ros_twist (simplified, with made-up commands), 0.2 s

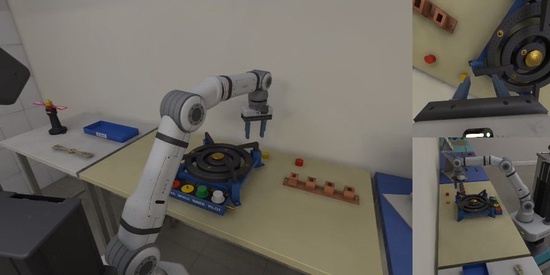R 564 -312 152, 5 3 -100, -33 94 1, 50. Base. Camera -313 -282 560, 88 17 -43, 17 -98 -4

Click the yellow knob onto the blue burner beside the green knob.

twist: {linear: {x: 0.197, y: -0.132, z: -0.015}, angular: {x: -0.03, y: 0.14, z: -0.40}}
gripper: {position: 0.050}
cmd_vel: {linear: {x: 0.000, y: 0.000}, angular: {z: 0.00}}
